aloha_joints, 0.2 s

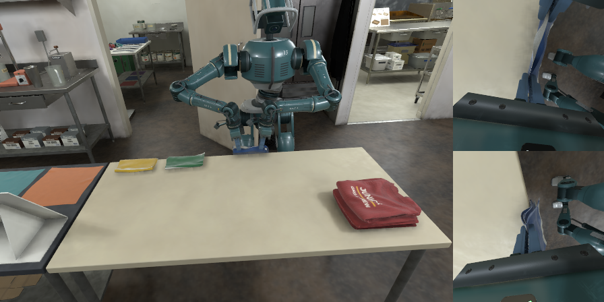R joints 58 58 -82 119 70 -74 -29, 364 -197 849, 0 15 -99, -100 0 -1, 4. L joints 64 7 -87 93 65 -82 -5, 369 -83 852, -1 -15 -99, -100 1 1, 4. Torso joints 423. Base. Camera 1465 -256 1524, -85 0 -53, 3 100 -5
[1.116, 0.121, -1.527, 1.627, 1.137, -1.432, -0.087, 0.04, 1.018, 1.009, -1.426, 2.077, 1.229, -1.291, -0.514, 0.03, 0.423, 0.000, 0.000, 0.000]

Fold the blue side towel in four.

[1.114, 0.112, -1.521, 1.544, 1.143, -1.404, -0.156, 0.00, 1.021, 0.966, -1.422, 1.989, 1.238, -1.283, -0.561, 0.05, 0.423, 0.000, 0.000, 0.000]
